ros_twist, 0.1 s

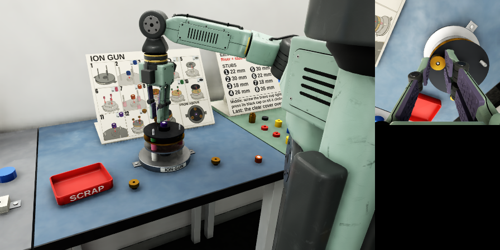R 712 127 127, 0 0 -100, -78 -63 0, 22. Base. Camera -15 299 418, 86 -31 -40, -34 -94 1

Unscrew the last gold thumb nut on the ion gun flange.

twist: {linear: {x: 0.000, y: 0.000, z: 0.000}, angular: {x: 0.00, y: 0.01, z: 2.09}}
gripper: {position: 0.017}
cmd_vel: {linear: {x: 0.000, y: 0.000}, angular: {z: 0.00}}
